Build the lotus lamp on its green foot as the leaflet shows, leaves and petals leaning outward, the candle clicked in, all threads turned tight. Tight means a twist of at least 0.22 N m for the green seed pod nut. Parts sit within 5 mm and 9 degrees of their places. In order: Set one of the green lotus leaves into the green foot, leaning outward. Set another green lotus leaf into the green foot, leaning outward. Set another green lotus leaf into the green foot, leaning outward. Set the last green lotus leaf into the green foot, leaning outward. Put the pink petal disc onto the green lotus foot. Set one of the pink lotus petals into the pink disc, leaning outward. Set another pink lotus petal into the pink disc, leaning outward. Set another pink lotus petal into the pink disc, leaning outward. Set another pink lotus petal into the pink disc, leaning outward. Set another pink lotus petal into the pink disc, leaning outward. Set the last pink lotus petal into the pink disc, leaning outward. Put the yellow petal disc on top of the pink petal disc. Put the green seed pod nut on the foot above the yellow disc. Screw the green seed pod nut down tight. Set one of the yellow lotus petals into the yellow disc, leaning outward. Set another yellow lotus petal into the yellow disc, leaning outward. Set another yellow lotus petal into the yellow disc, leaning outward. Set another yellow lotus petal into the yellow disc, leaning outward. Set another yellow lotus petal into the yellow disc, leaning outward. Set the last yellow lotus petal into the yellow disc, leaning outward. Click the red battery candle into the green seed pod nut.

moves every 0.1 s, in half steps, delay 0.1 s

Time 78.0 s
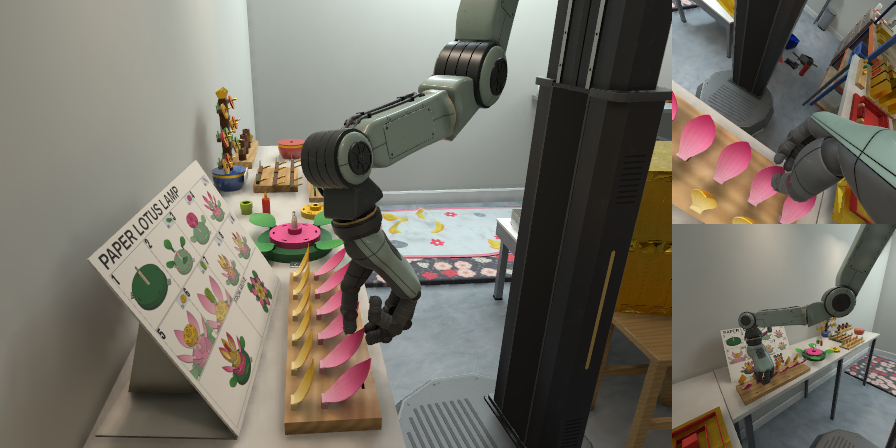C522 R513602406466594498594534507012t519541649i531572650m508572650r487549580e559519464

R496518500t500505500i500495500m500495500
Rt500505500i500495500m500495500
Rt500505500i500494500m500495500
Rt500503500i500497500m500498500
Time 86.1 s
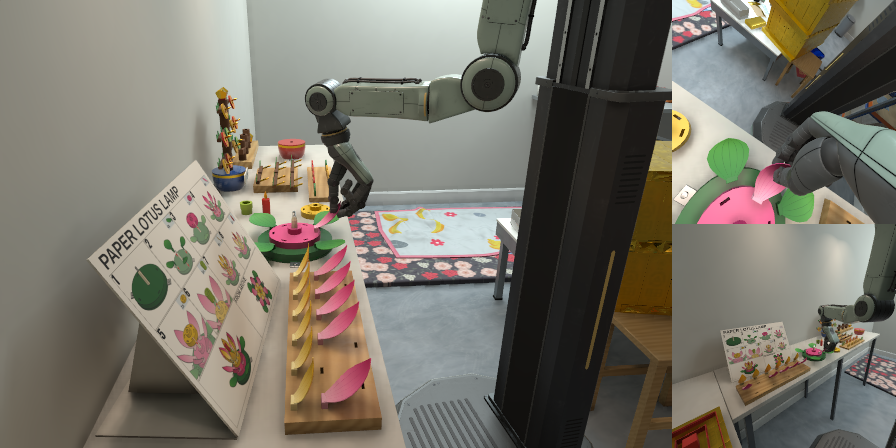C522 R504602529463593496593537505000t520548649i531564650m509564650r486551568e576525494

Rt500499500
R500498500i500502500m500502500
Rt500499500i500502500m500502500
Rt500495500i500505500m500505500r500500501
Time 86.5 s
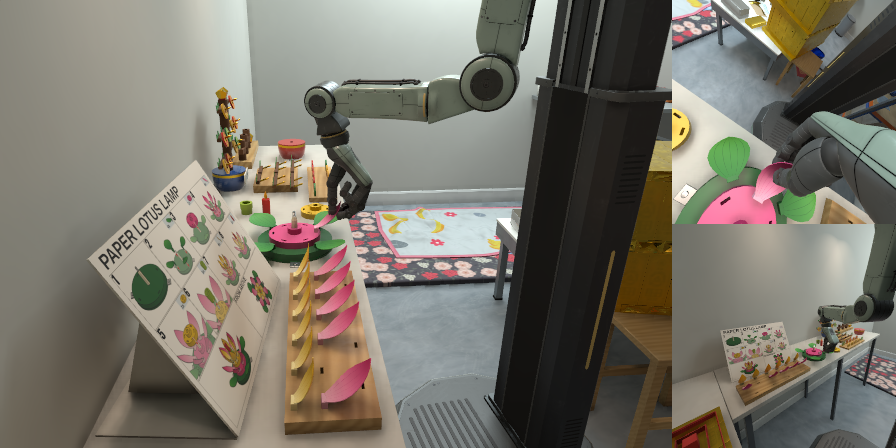C522 R504603529463593496593538505000t519547649i531565650m509566650r486551568e576525494

R500498500t500491500i500509500m500508500r500498505
R502490499r500499506
R504482500r500499506
R510468502r500499506
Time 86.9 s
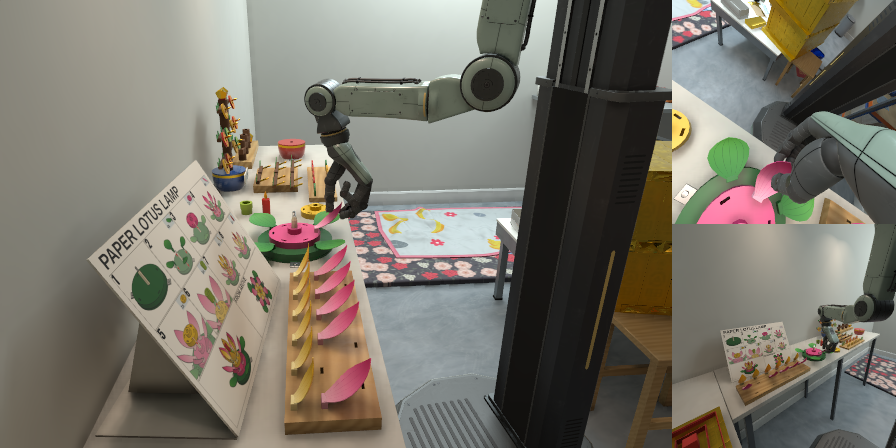C522 R504601529463593496593537505016t519538649i531574650m509573650r486550573e576525494

R512458501r500499505
R512452498r500499504
R511454492500498500500m499501500
R512468471496496502500
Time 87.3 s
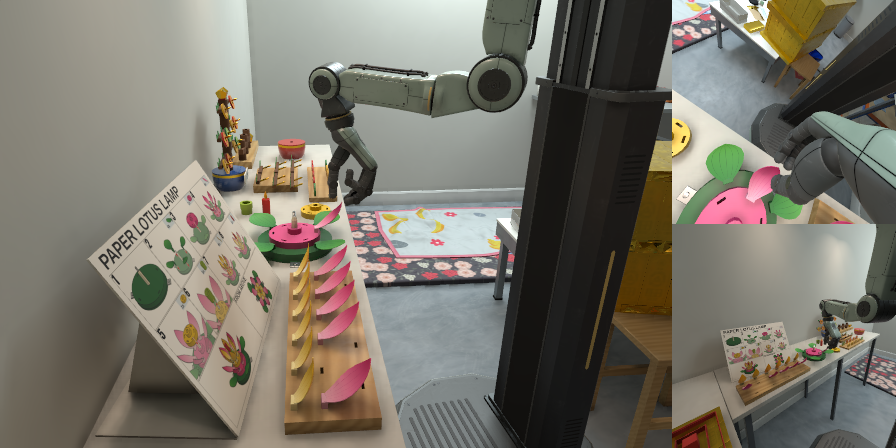C522 R507592529462593496592538505018t520538649i531575650m509574650r486549579e579525493

R511482444491494505500
R509496418487492505500r500500501
R508506400481490503500
R507512394479490500500
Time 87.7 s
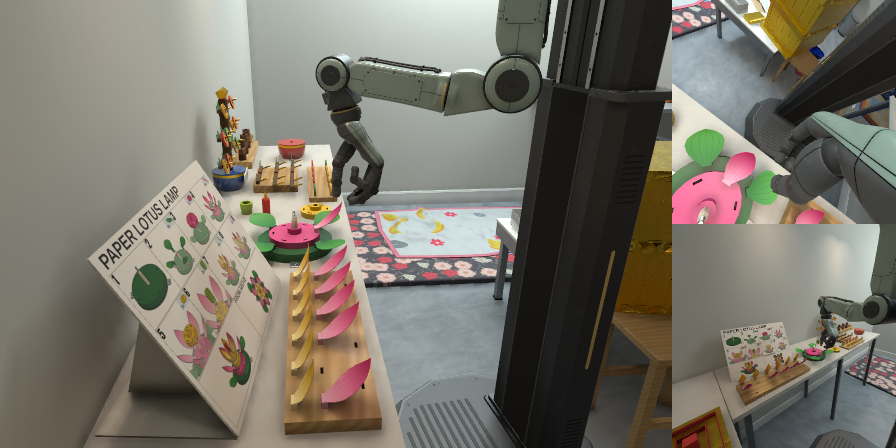C522 R508589515460591488591541507018t520538649i531575650m508575650r486549580e585525490

R506512392478492498500
R505512395478492496500
R505512398478490493500
R501518416482490492500
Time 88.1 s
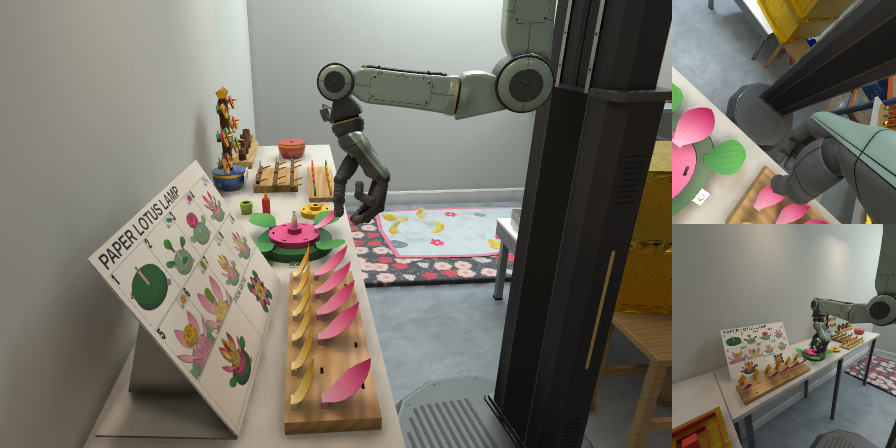C522 R510591491464589472592540507018t520538649i531575650m508575650r486549580e589525490

R495524439485492490500
R494526467491496491500
R493520488
R496510497
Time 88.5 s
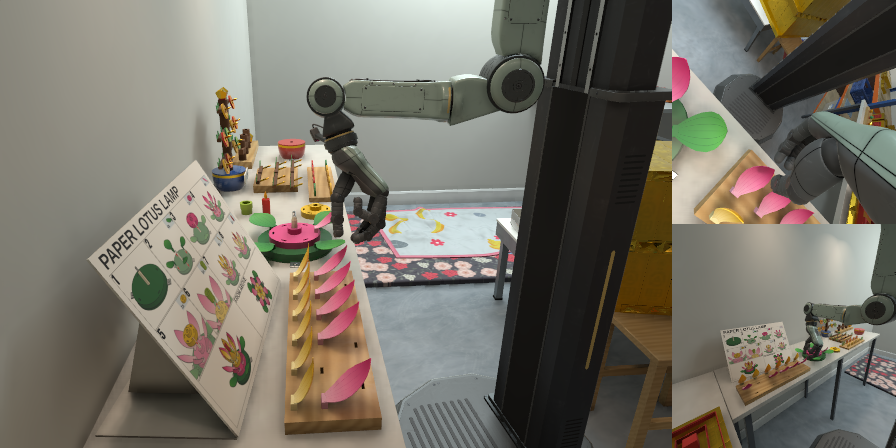C522 R510596479471589464594534508018t520538649i531575650m508575650r486549580e584525491

hold
R500500500
hold
hold
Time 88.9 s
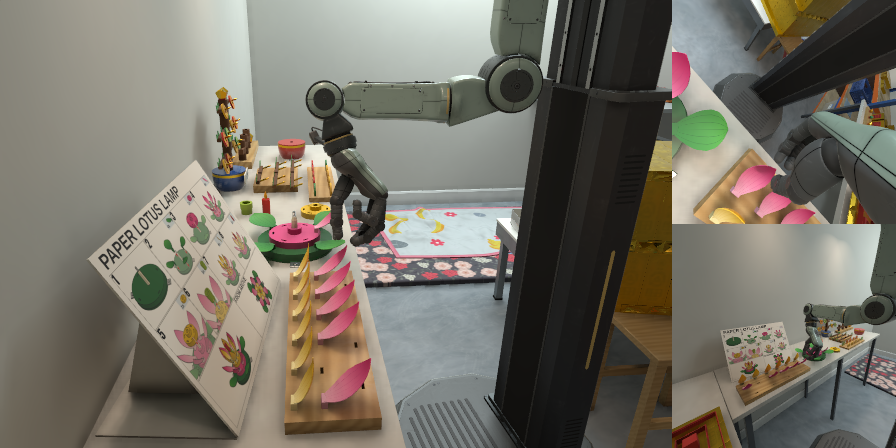C522 R509597479471588464594534508018t520538649i531575650m508575650r486549580e584525491

R493522499499500498500t500503500i500496500m500497500
R487540498t500505500i500494500m500495500
R486542496i500494500
R492534498t500504500i500494500m500495500
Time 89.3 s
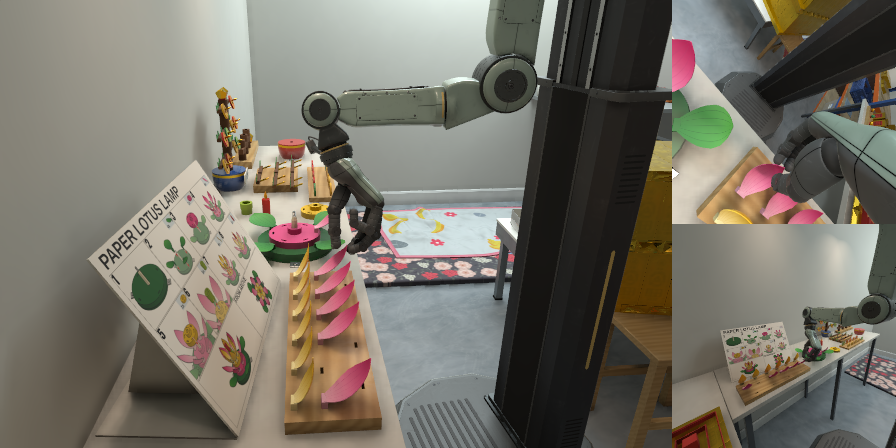C522 R508602479471588463594534508011t520541649i531570650m508572650r486549580e581525491

R496518500t500504500i500494500m500495500
Rt500504500i500494500m500495500
R500500500t500504500m500495500
Rt500504500m500495500
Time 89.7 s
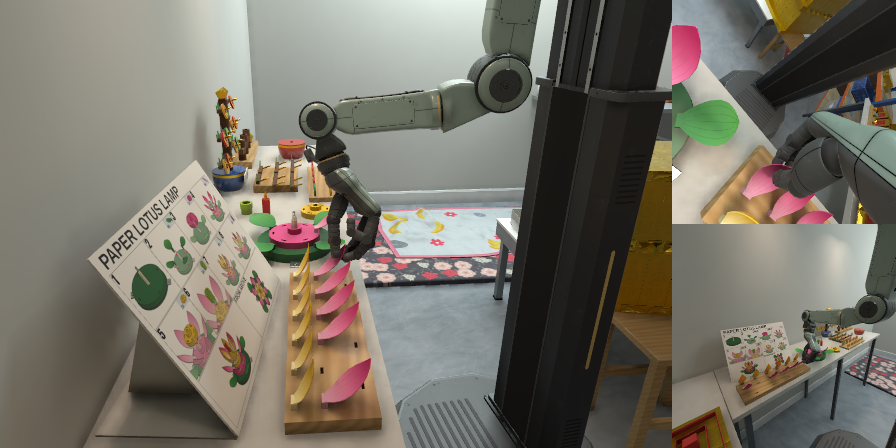C522 R507606478471588463594534508000t520545649i531564651m508566650r486549580e579525491

Rt500501499i500497499m500500499
Rt500505498i499496498m500499498r500500498
Rt501508497i499495498m500498498r500500496
R500498500
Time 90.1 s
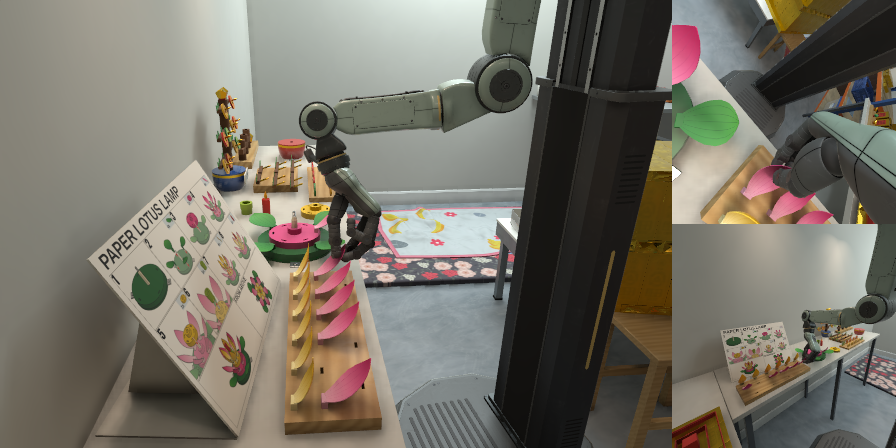C522 R507606478471588463594534508000t520546648i531562650m508565649r486549579e579525491

R500492500t501507498r500500496
R500486500r500500497
R500480500r500500497
R501474502r500501497
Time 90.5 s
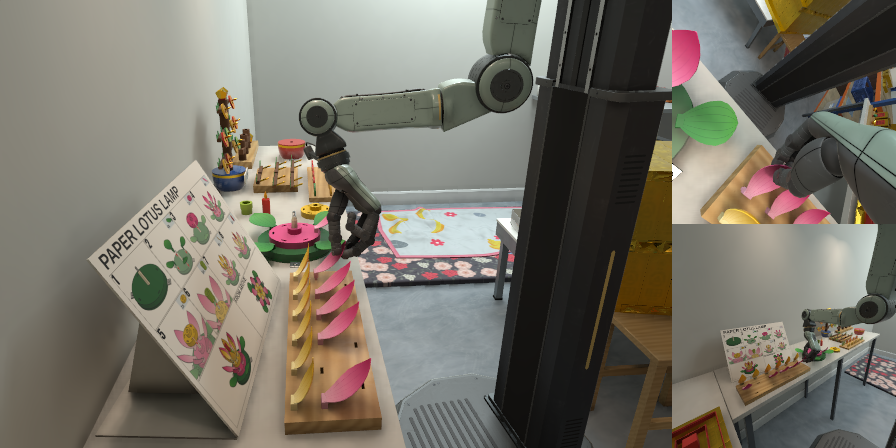C522 R507604478471588463594534508000t520547648i531562650m508564649r486549574e579525491

R502468512501496502500
R504466529498490505500r500501497
R506462554496482514500
R506458576496472522500r500501497
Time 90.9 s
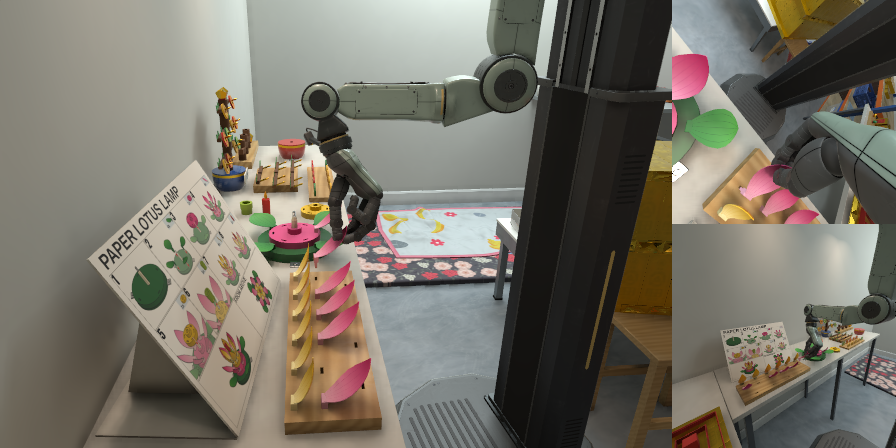C522 R507596483470587461592537512000t520547648i531562650m508564649r486550571e581525491

R499464584497464524500
R490476583500458521500
R473492578501452515500r500501499
R458508574502446512500
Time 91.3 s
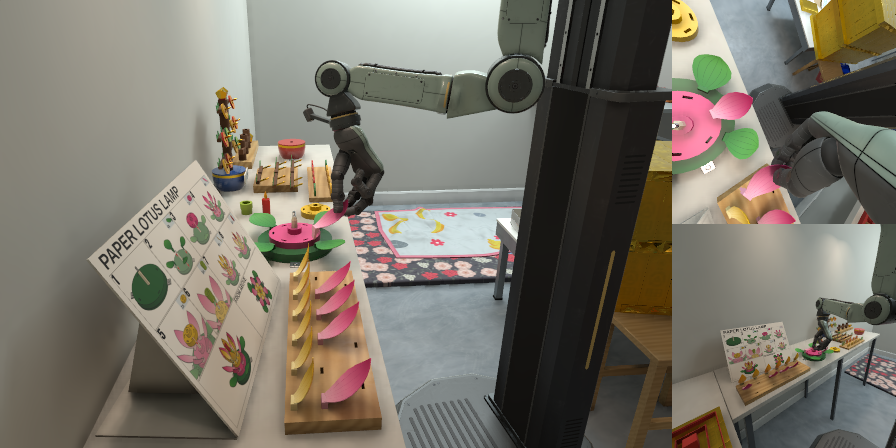C522 R506589500469581449578552536000t520547648i531562650m508564649r486551568e585525490

R438520571504440512500
R423524568508434511500
R405520564510426510500
R393510559513422507500
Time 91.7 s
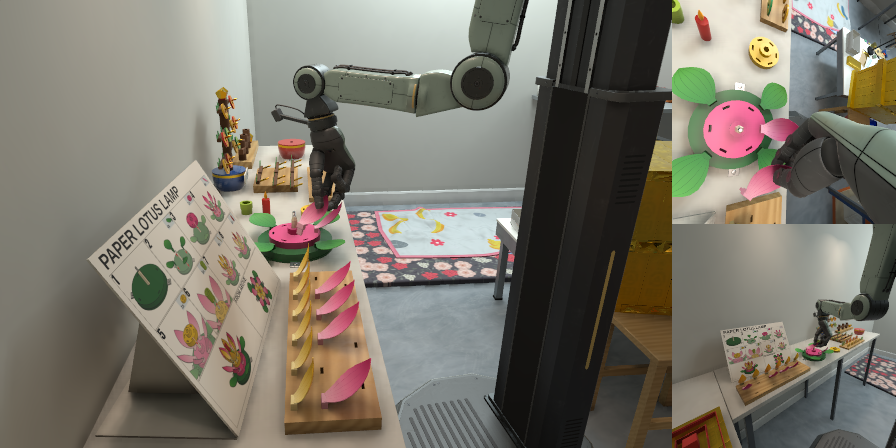C522 R493593515489580441548556567000t520547648i531562650m508564649r486552568e571525495

R391494560515418503500
R400478563517418502500
R419466568522418502500
R438464571526420502500
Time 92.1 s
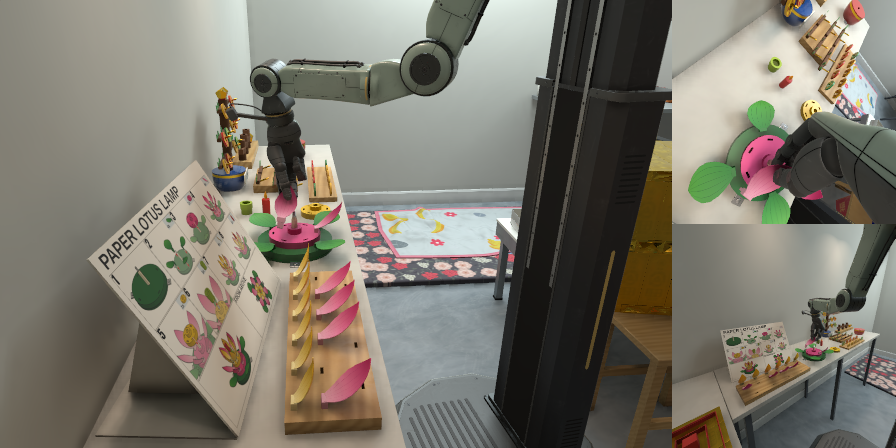C522 R473591530522585453498549587000t520547648i531562650m508564649r486552568e549519503

R454478567529424498500
R464500560528430494500
R471526543521448493500
R476544527513466495500
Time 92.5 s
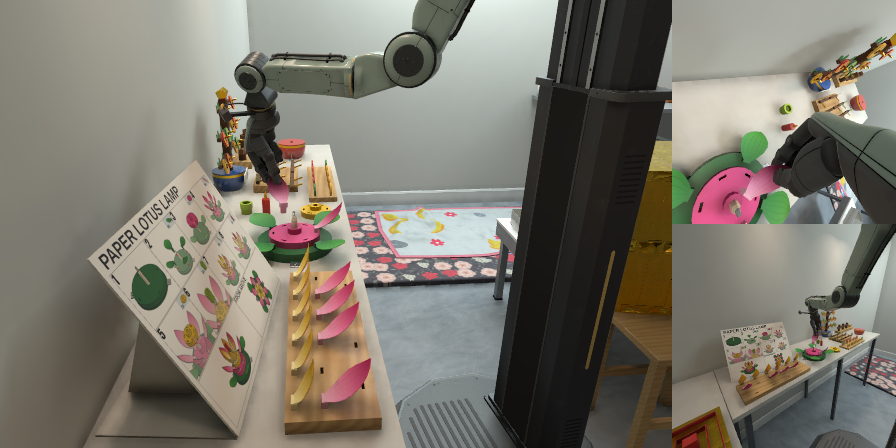C522 R464589545542590487452534581000t520547648i531562650m508564649r486552568e540516505

R486542512508484498500
R493526504504494500500
R499512498
R499504498
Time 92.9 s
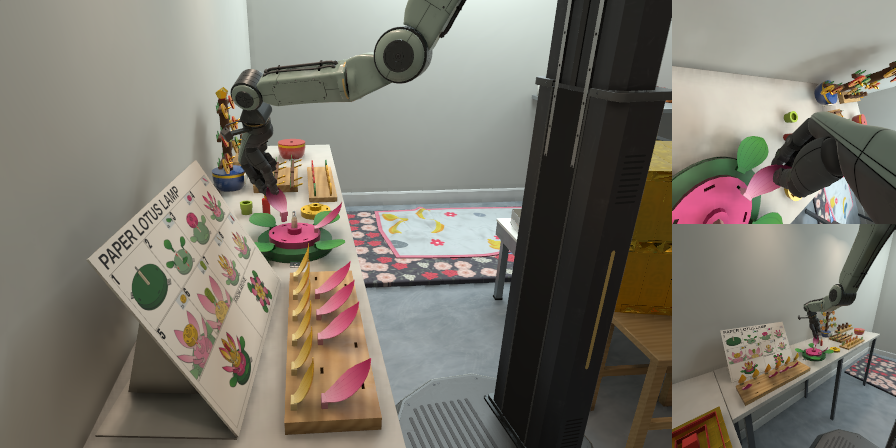C522 R462596548545589496444532577000t520547648i531562650m508564649r486552568e536514505

hold
hold
R500500500
hold
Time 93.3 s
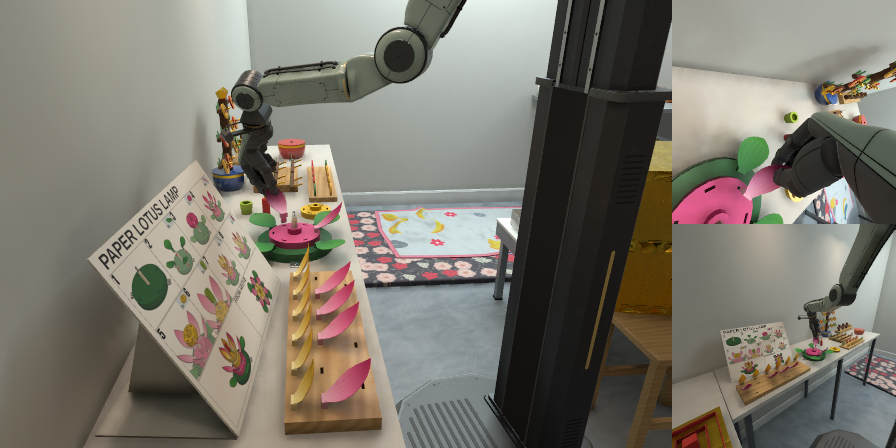C522 R462596548545589496444531577000t520547648i531562650m508564649r486552568e536514505

hold
R500498496509504500500
R498500492516506500500
R498504492512504501500
R499508498504502500500
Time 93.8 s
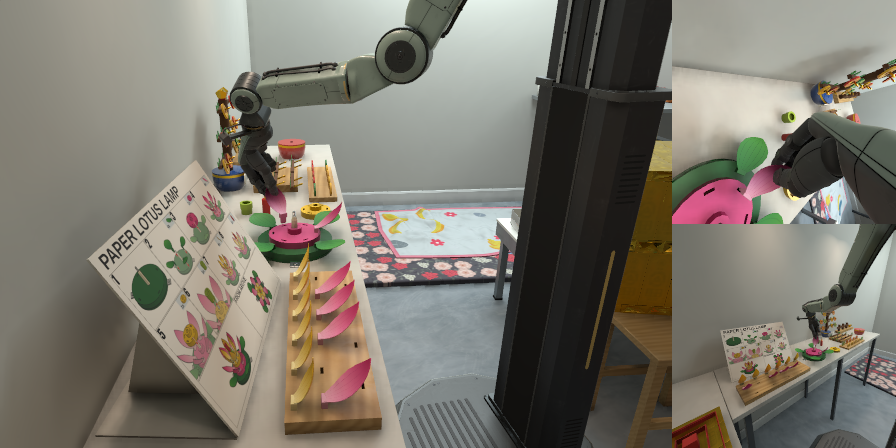C522 R462596548545590501446526580000t520547648i531562650m508564649r486552568e536514504

R503508505
R506508506
R503508501
R495506496t502507498
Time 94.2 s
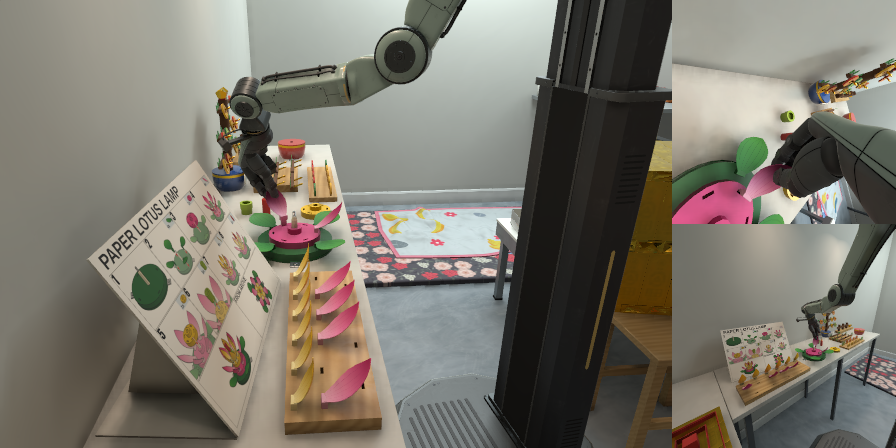C522 R462598548545589502447525581000t520547648i531562650m508564649r486552568e536514504

R497508495
R503512496
R506508499
hold
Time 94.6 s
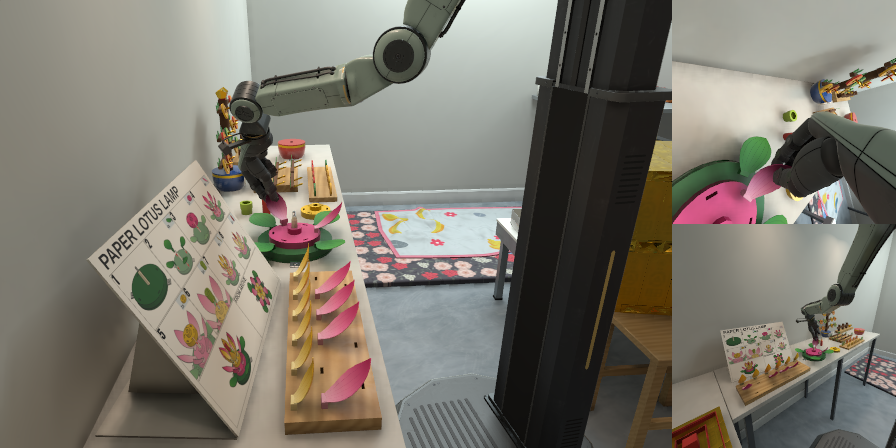C522 R462600547545589502447525581000t520547648i531562650m508564649r486552568e535514504

hold
hold
hold
R500510500t501503499i499498499m500499499
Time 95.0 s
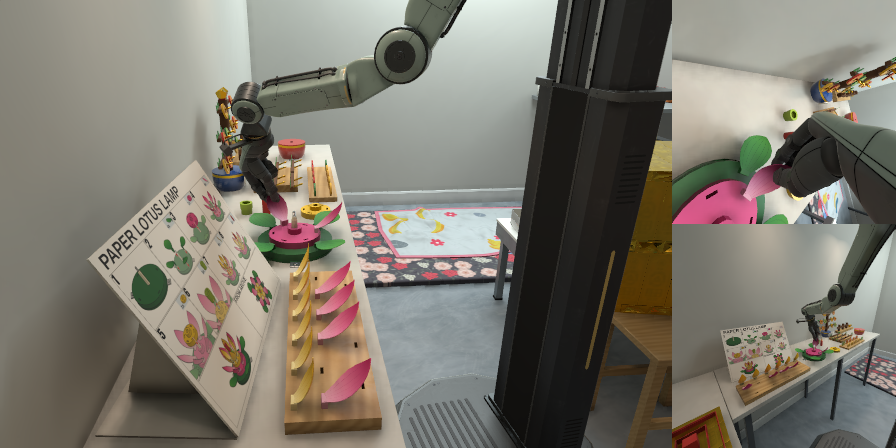C522 R463600547545590502447525581000t520547648i531562650m508564649r486552568e536514503

R499518503t501500500i500499500m500499500
R499512503t500499500i500501500m500501500
hold
Rt500499500i500502500m500502500
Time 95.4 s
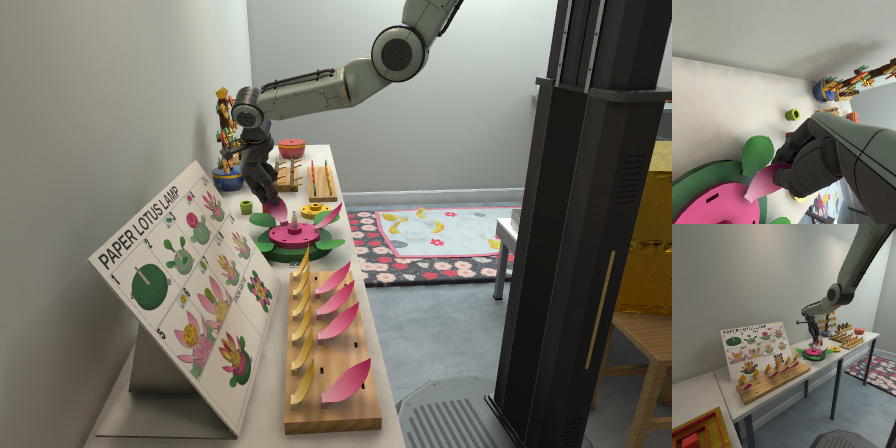C522 R462603548545589502447525581000t520546648i531563650m508565649r486552568e535513504

Rt500499500i500502500m500502500
R500498500t500495500i500505500m500505500r500500501
R500496500t500492500i500512500m500508500r500498505
R499490503i500510500r500497508
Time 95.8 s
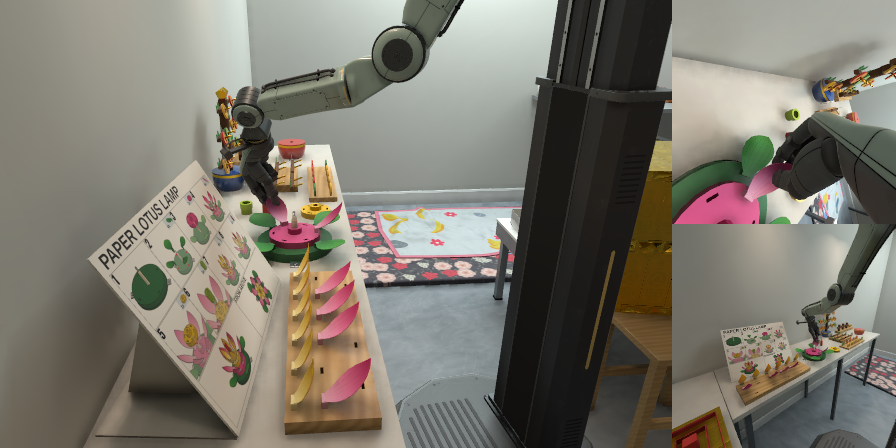C522 R462603548545589502447525581006t520543648i531566650m508569649r486552568e535513504

R497480504t499496500r500497508
R495466507r500499506
R493454508r500500504
R494450506499496498500
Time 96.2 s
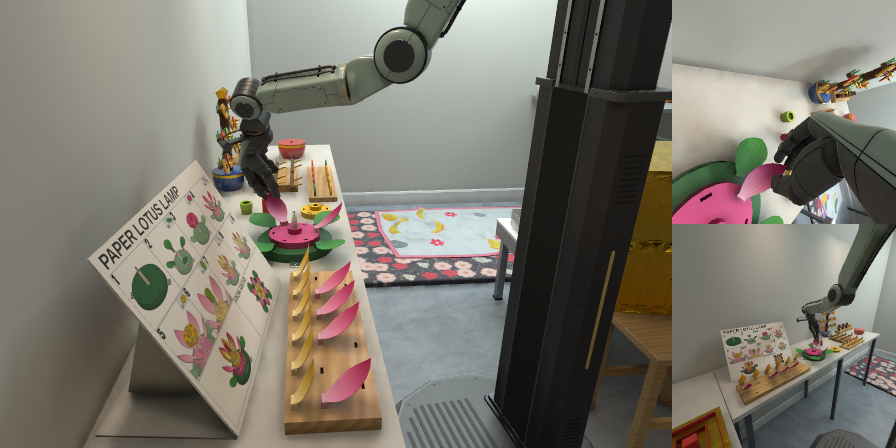C522 R462597549544590502446525581018t519537648i531575650m508574649r486548578e536514504

R498452496497490495500
R507462471493472488500
R519474442489454479500
R531486418487438471500
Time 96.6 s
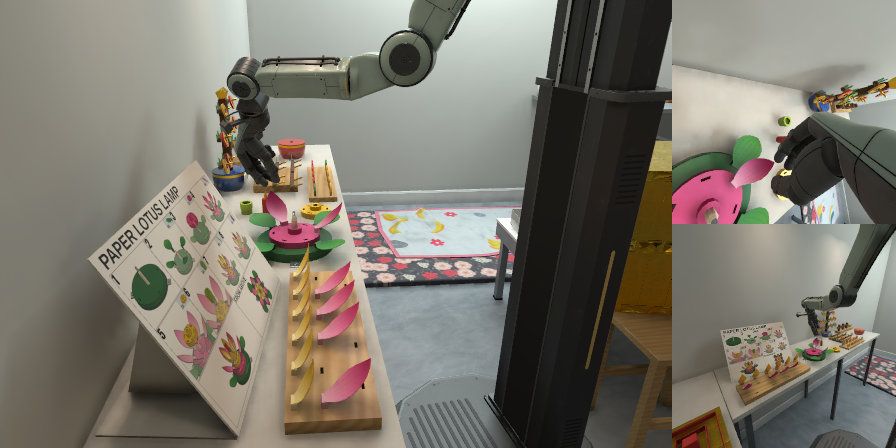C522 R462587545549587506436531571018t519537648i531575650m508574649r486549579e538515503

R539492402485426467500
R541496394482418466500
R544498391482416466500
R546500390483414468500
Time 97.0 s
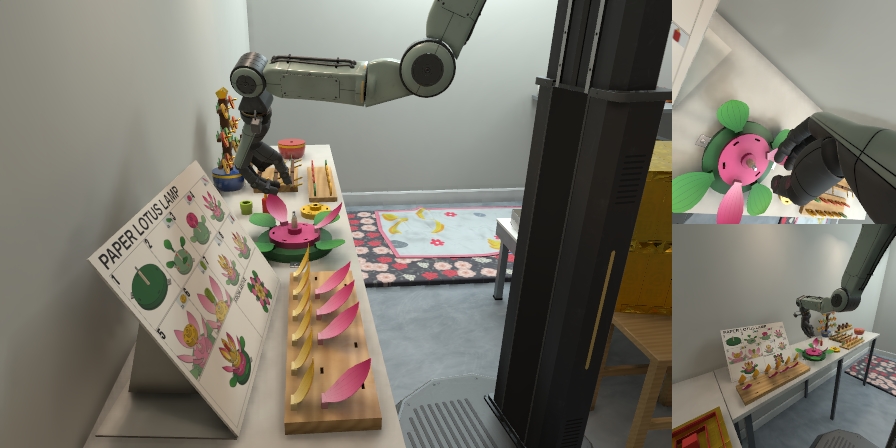C522 R471585525559576529419554523018t519537648i531575650m508574649r486549579e546519496

R546502391483414468500
R548504391484412470500
R549504392482412471500
R552504393483412473500
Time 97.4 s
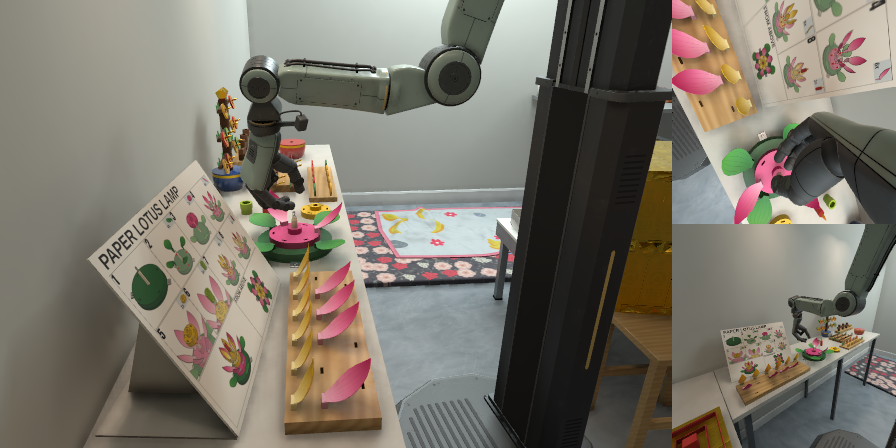C522 R481585502545568558438570465018t519537648i531575650m508574649r486549579e555522490

R553504395483412473500
R552506398482412475500
R551506400482412475500
R552506402483412477500
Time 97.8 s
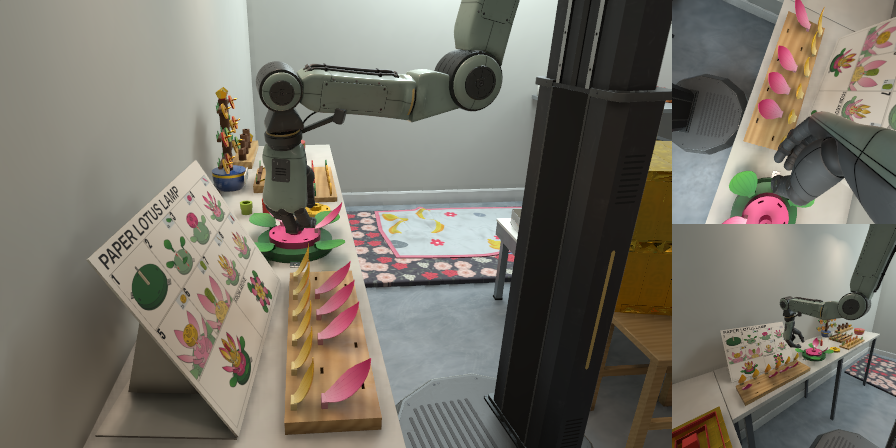C522 R490585480513570570489571431018t519537648i531575650m508574649r486549579e563524486

R550506403482412478500
R549508406480412479500
R549510408480410479500
R550512410478410480500
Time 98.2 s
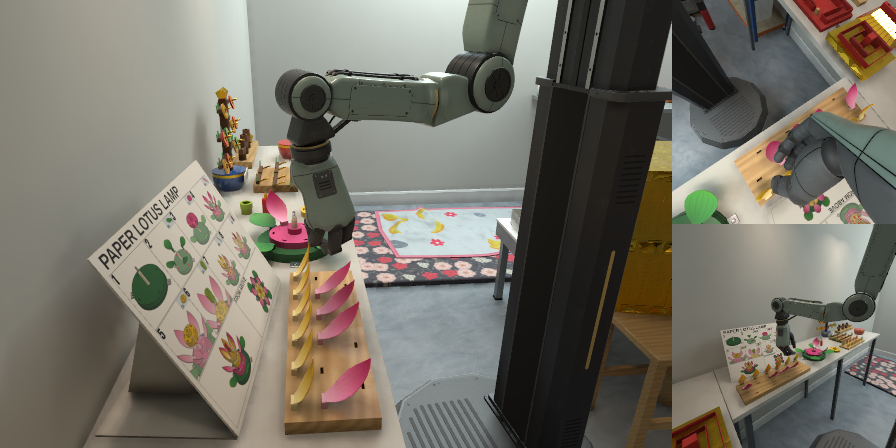C522 R500587458479579557548560435018t519537648i531575650m508574649r486549579e568524484

R548512411478412480500
R544514413478412480500
R541518415476412481500
R532524424478424484500
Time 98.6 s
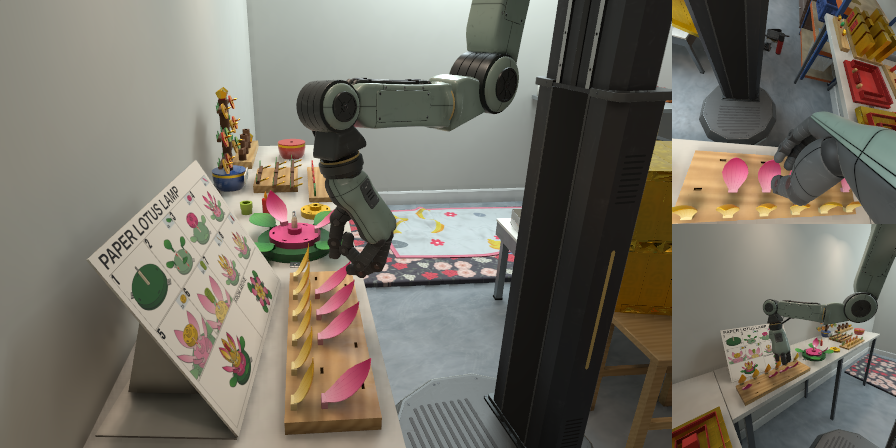C522 R509590437463590523587542475018t519537648i531575650m508574649r486549579e569524482

R523528438482438487500
R512524462488462490500
R503520485493484495500
R500510496
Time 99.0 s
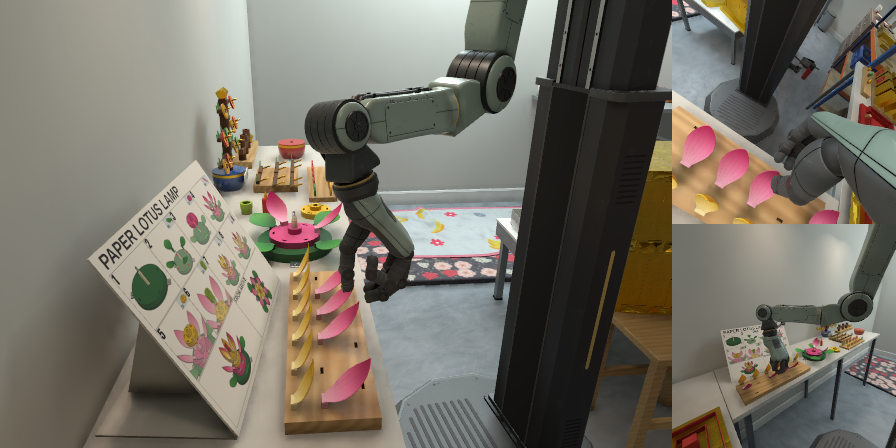C522 R514596425466594499594534507018t519537648i531575650m508574649r486549579e567523478

hold
R500500500500500500500
hold
hold
hold
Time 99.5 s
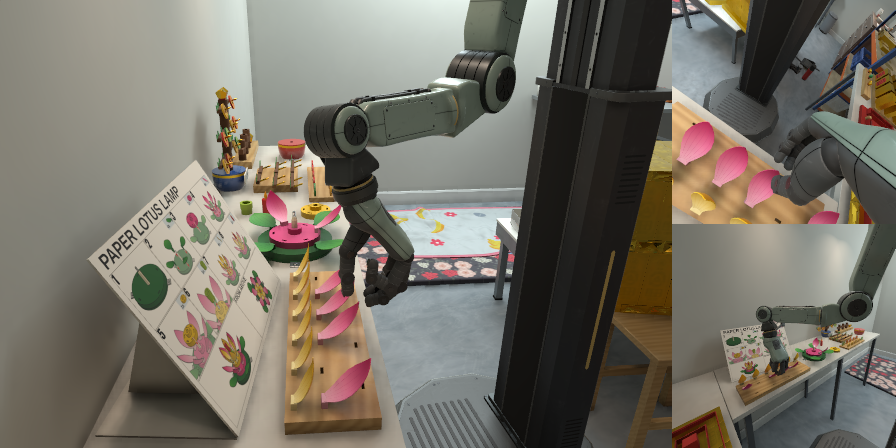C522 R514597424466594497594534507018t519537648i531575650m508574649r486549579e567523477

R493520499t500503500i500496500m500497500
R487542498t500504500i500495500m500496500
R486544496t500504500i500494500m500496500
R490534498t500504500i499494500m500496500
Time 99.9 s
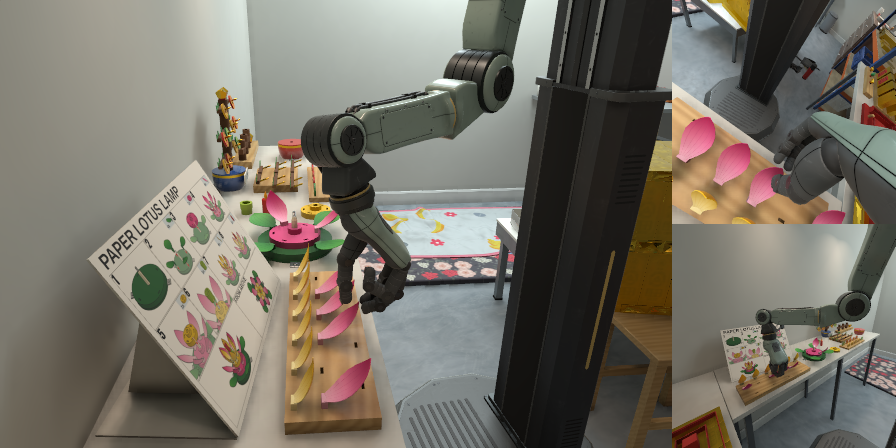C522 R512601424466594497594534507014t519539648i531572650m508572650r486549579e565523476

R495518498t500504500i499494500m500496500
R498504501t500504500i500494499m500496500
Rt500504500i500495499m500495500
Rt500504500i500497500m500495500
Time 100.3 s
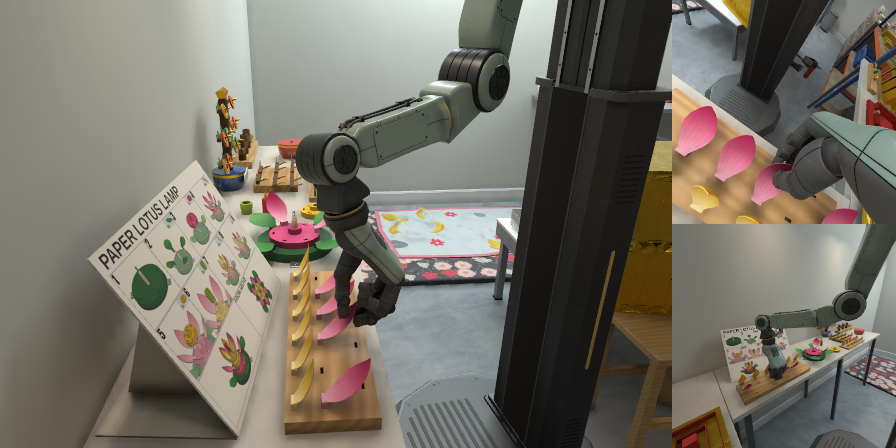C522 R511606424466594498594534507003t519544648i531565650m508567650r486549579e563522475

Rt500502500i500500501m500496500
Rt500503499i499499499m500500499
Rt501506497i499496498m500499498r500500497
hold
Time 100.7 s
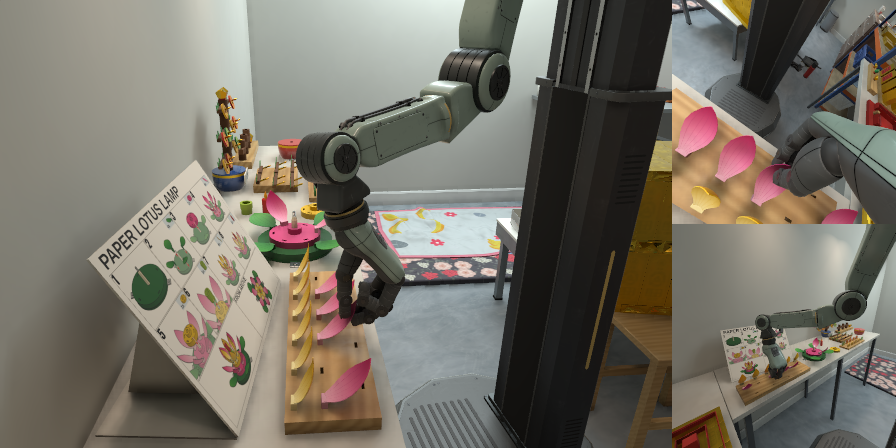C522 R511606424466594497594534507000t519546649i531563650m508564650r486549579e563522475

R500494500t501506498i499496499m500497499r500500496
R502486499r500500497
R502478499r500500497
R500474500r500501497
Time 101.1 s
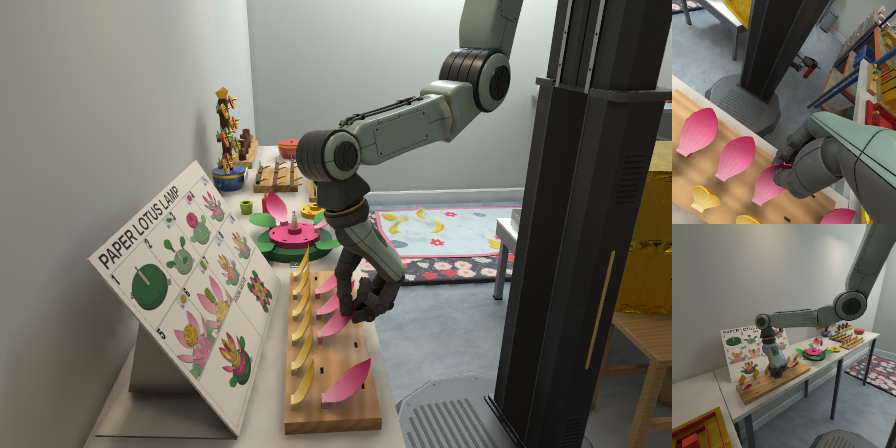C522 R511604424466594497594534507000t519547648i530562650m508564649r486549575e564522475

R501470506500504500500r500501497
R502466517500510500500
R504454537501522502500r500501497
R505440556502536504500
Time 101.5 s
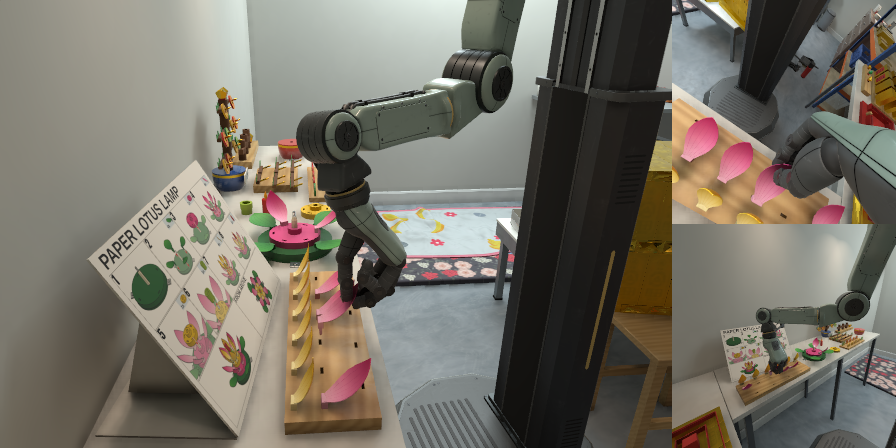C522 R511598426466594498594534504000t519547648i530562650m508564649r486550571e565523477

R502430572502550504500r500501497
R496428582502560504500
R488434588501570506500
R476446592501578506500
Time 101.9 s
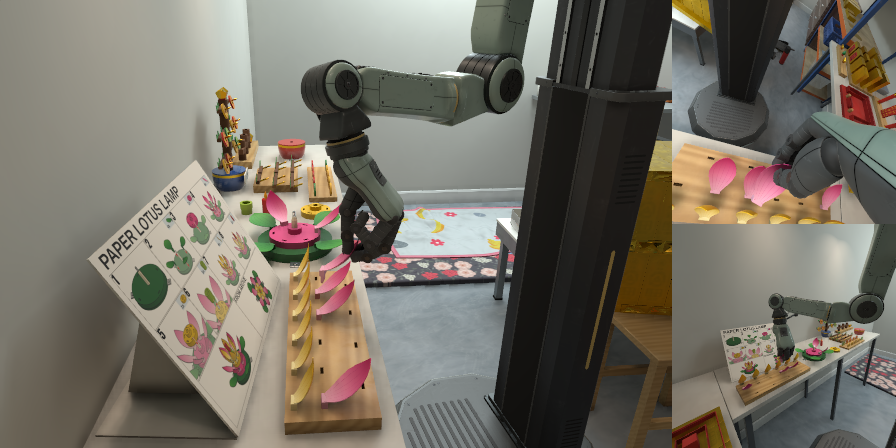C522 R512583441466593511589536471000t519547648i530562650m508564649r486551568e574525486

R465466596504584503500
R452484598504586500500
R441504597506586499500
R433520595506584499500
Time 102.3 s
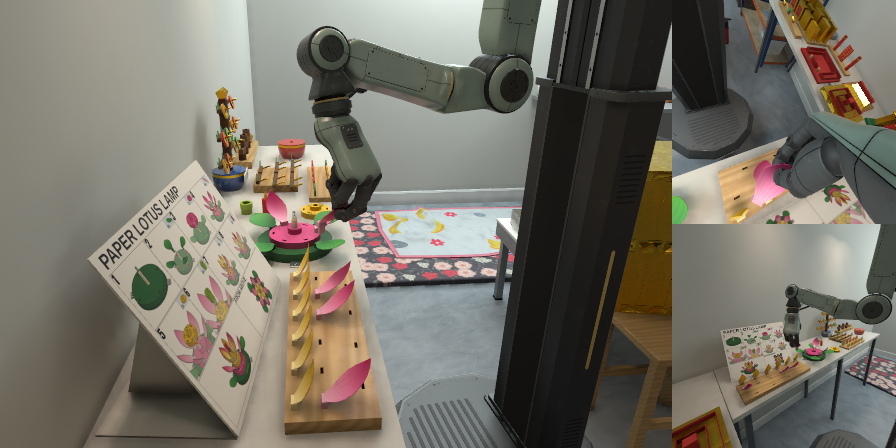C522 R505575462477593530556538426000t519547648i530562650m508564649r486551568e578525490

R428532590504582498500
R427538589504582498500
R424540588504584498500
R422536587504584498500
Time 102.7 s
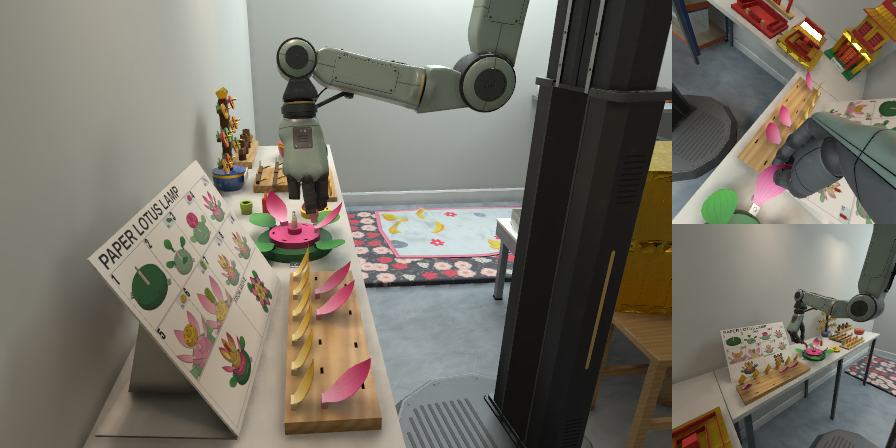C522 R491581483502592539503539408000t519547648i530562650m508564649r486551568e570525491

R418526589504586500500
R416516590504588503500
R415502591504588507500
R416494590503588510500
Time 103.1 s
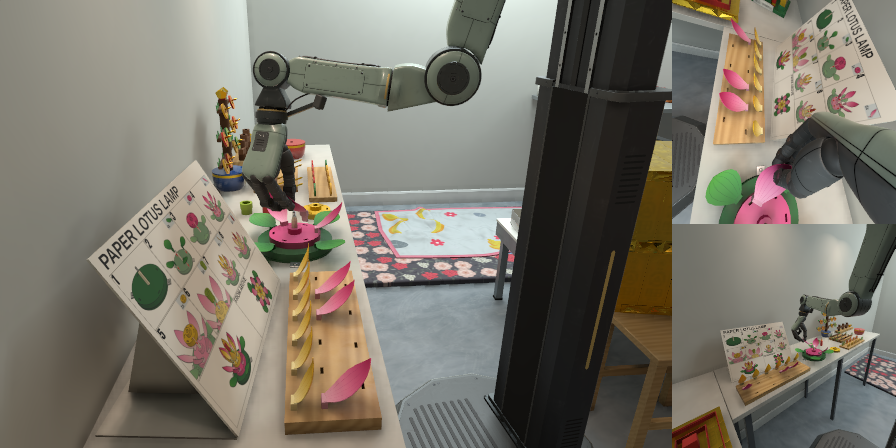C522 R475587501528591530447541426000t519547648i530562650m508564649r486551568e556522496

R416500585500586513500
R421516578501578515500
R435534562500560513500
R454546541498540510500
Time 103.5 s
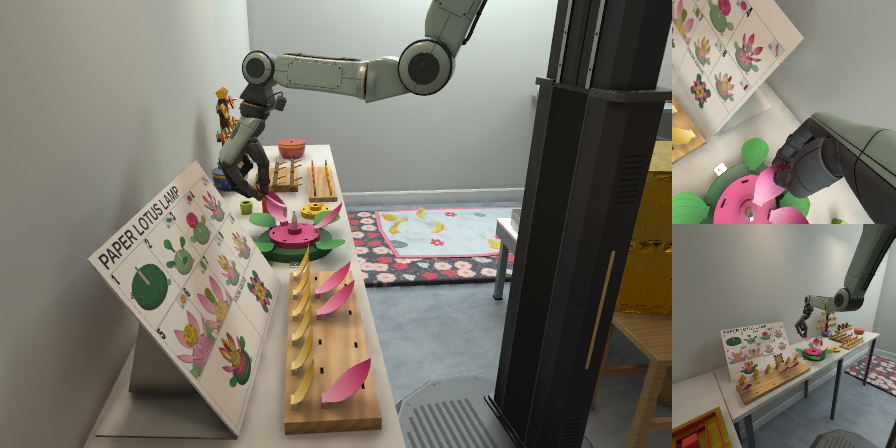C522 R458588519535593510411536473000t519547648i530562650m508564649r486551568e546518502

R476540522501522506500
R491526509502508504500
R498512501
hold
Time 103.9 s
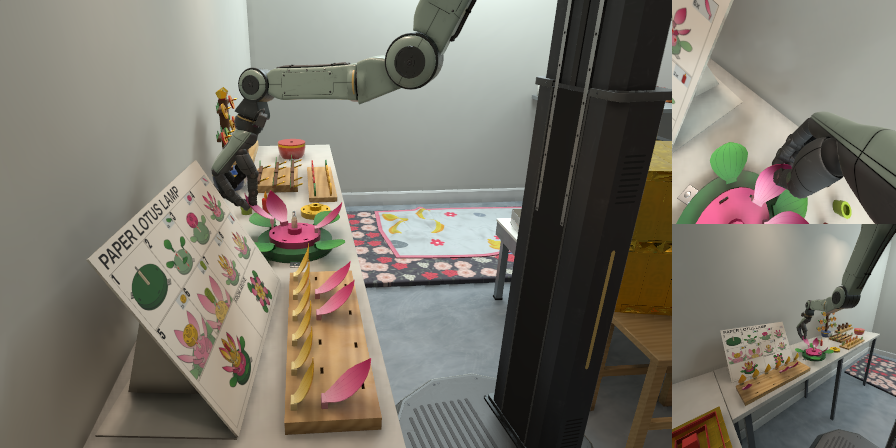C522 R451596524532595502406533491000t519547648i530562650m508564649r486551568e541516505

hold
hold
hold
R502506499503506505500
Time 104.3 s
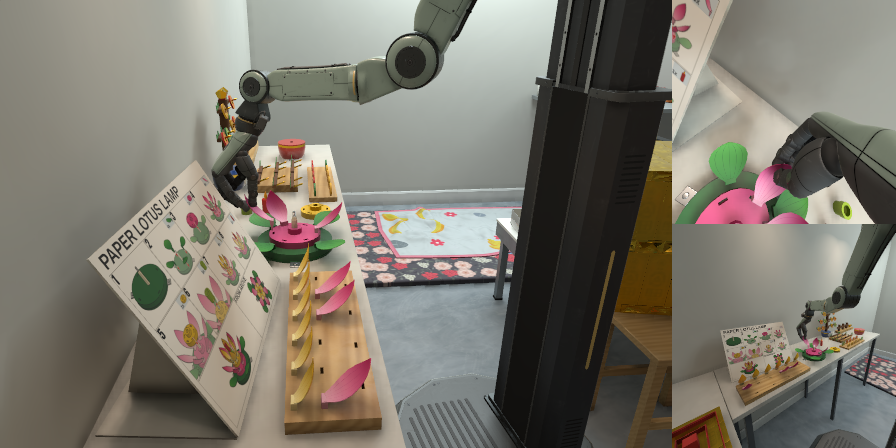C522 R451596524532595503406532491000t519547648i530562650m508564649r486551568e542516504

R504510498505510509500
R505510502
R501508506
R498508501
